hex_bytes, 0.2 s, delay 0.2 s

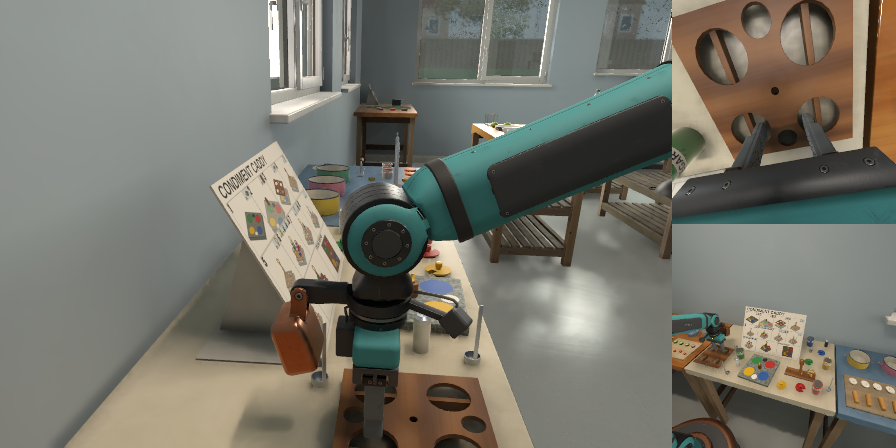R 49 377 458, 0 100 0, -11 0 -99, 50. Camera 408, 0 31 95, 100 -1 0

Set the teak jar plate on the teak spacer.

8008008008008008008A8
